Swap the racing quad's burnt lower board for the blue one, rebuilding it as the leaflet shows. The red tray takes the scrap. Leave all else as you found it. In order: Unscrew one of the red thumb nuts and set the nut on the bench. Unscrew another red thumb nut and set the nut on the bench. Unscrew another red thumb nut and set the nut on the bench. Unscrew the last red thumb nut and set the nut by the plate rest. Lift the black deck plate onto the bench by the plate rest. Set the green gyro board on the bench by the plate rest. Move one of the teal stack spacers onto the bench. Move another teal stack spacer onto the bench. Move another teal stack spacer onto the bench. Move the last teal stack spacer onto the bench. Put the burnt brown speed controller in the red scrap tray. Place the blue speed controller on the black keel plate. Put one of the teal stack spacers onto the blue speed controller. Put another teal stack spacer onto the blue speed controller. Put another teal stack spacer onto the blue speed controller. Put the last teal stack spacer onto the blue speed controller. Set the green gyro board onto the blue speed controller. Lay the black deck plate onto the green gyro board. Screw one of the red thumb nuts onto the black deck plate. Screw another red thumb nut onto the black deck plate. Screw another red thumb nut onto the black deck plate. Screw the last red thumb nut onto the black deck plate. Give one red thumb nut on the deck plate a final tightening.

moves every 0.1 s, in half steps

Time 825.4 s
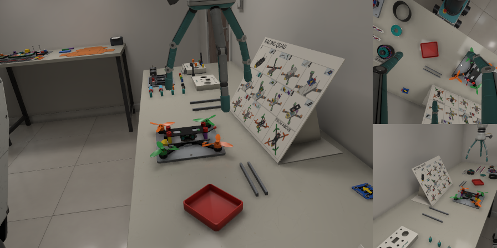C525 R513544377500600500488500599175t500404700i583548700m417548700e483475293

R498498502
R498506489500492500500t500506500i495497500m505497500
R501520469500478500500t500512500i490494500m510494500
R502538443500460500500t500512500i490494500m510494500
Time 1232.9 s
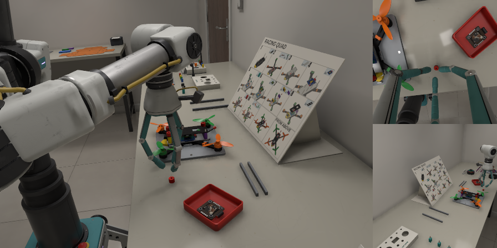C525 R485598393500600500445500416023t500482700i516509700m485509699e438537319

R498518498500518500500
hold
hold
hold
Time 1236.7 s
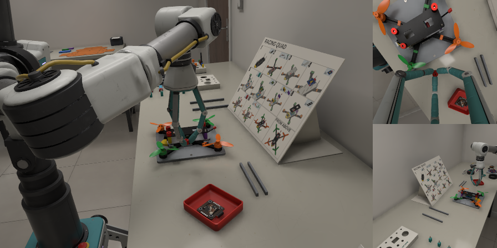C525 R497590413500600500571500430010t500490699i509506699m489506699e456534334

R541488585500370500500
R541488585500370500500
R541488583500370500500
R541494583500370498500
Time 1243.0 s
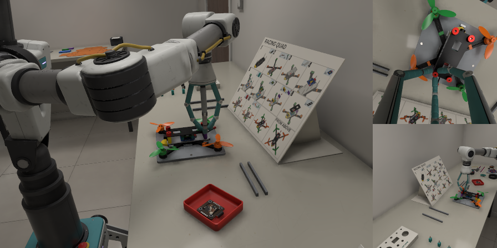C525 R509596437500600500500500600016t500486700i511507700m486508699e473533357

Ri505502500m498501500
Rm500499500
Ri503501500m501499500
R498498502500474500500i502501500
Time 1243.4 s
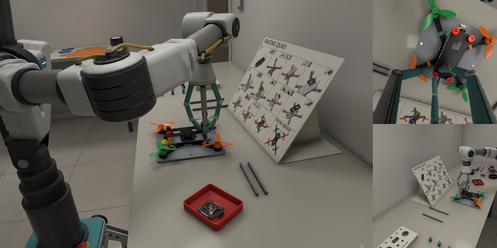C525 R509596437500600500500500600022t500483700i516509699m485508700e473533357

R500498502500426500500
R500496502500382500500e500500500
R500496502500360500500
R499496504500352500500i500499500
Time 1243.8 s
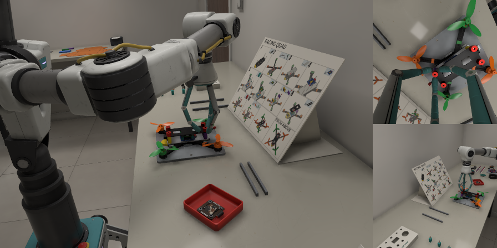C525 R510595437500600500439500579023t500483700i517510699m485509700e473533357

R499498504500350500500i499499500
R499498504500348500500
R497498503500348498500i499500500
R497496503500348498500i499500500
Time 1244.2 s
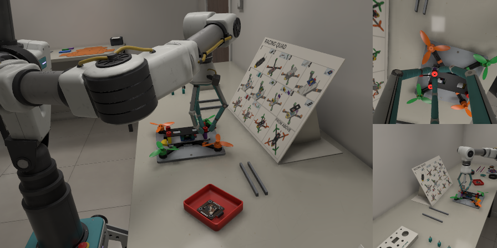C525 R510596438499600500400499502022t500483700i516509699m485509700e473535358

R497496503500350498500e500500500
R498498502498350500500
R498498502498350500500
R498496502500348500500
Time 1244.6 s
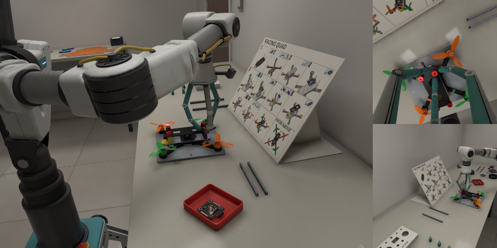C525 R510595438500600500435500424022t500483700i515509699m485509700e473535358

R498496502500348500500
R498498502500348500500
R498498502500350500500
R498498502500350500500e498500498
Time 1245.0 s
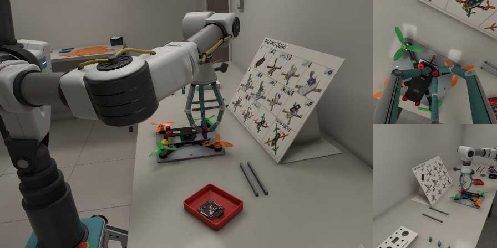C525 R510595438500600500518500402022t500483700i515509699m485509700e473536358

R498496502500348500500
R498496502500348500500
R498498502500348500500
R498498502498350500500
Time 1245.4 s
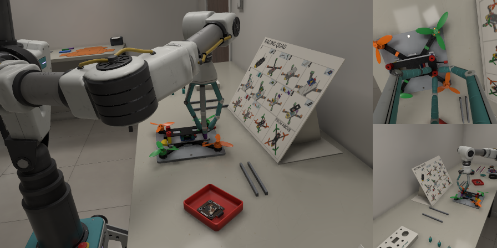C525 R510595438500600500588500453022t500483700i515509699m485509700e473536358

R498498502498350500500
R498496502500348500500
R498498502500348500500
R498498502500376500500e500500500
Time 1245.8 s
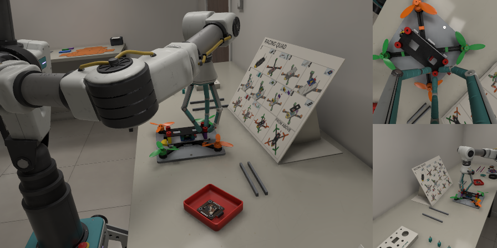C525 R510595438500600500592500538022t500483700i515509699m485509700e473536358

R498498502500422500500
hold
hold
hold
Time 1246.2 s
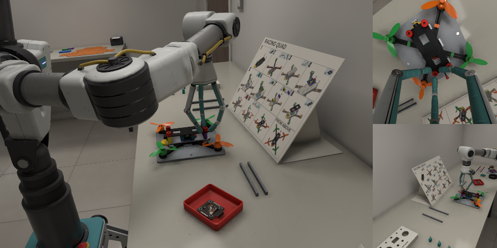C525 R510595438500600500581500559022t500483700i515509699m485509700e473536358

hold
Rt500503500i498499500m503499500
Rt500505500i496498500m505498500
Rt500505500i496498500m504497500
Rt500505500i496498500m504497500
Rt500505500i496498500m500499500
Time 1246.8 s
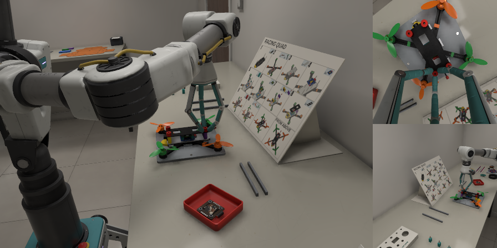C525 R510595438500600500581500559012t500489700i511507700m489507700e473536358

Rt500502499i498498499m503498499
Rt500506497i493495497m509495496
Rt500507496i490494495m512493495
R498498502498508500500t500506498i492496497m509495497
R498496502500550500500m508495497
R498496502500596500500
